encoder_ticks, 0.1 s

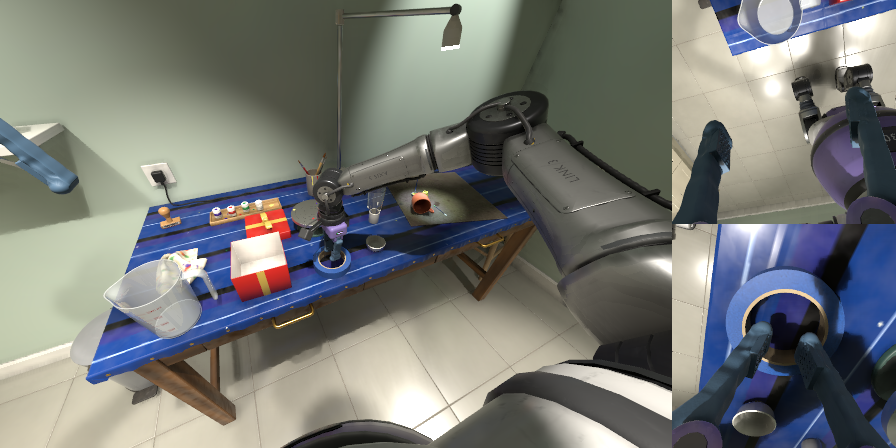R joints 102 30 -124 88 -77 62 -42, 531 -197 55, 0 0 -100, 100 8 0, 23. L joints 128 41 -96 97 -59 106 -121, 430 210 407, 0 0 -100, 0 -100 0, 100. Torso joints 184. Camera 118 -33 524, 71 -30 -64, -39 -92 0
3204,2388,633,3049,1168,2759,1566,23,3505,2517,961,3152,1380,3248,670,100,184

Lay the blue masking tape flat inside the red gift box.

3203,2388,633,3049,1166,2757,1566,23,3505,2516,961,3152,1380,3248,670,100,184
